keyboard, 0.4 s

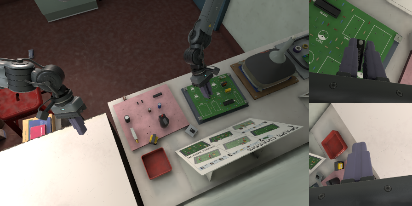R -260 697 235, 28 80 -53, -93 36 5, 0. L 256 872 476, 42 78 -47, -74 -1 -68, 14. Base. Camera 970, 0 90 44, 100 0 0

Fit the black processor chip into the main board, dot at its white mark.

L> d57 f1 s7 q31 x14
